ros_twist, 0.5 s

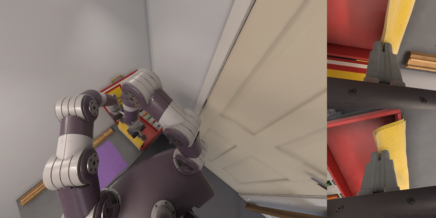R 336 -30 115, 0 0 -100, -36 93 0, 2. L 500 39 114, -1 1 -100, -37 93 1, 2. Base. Camera 8 -34 796, 53 -28 -80, -47 -88 0

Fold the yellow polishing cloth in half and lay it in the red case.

right_twist: {linear: {x: 0.035, y: -0.091, z: -0.076}, angular: {x: 0.00, y: 0.00, z: 0.00}}
right_gripper: {position: 0.004}
left_twist: {linear: {x: 0.035, y: -0.089, z: -0.075}, angular: {x: 0.00, y: 0.00, z: 0.00}}
left_gripper: {position: 0.004}
cmd_vel: {linear: {x: 0.000, y: 0.000}, angular: {z: 0.000}}
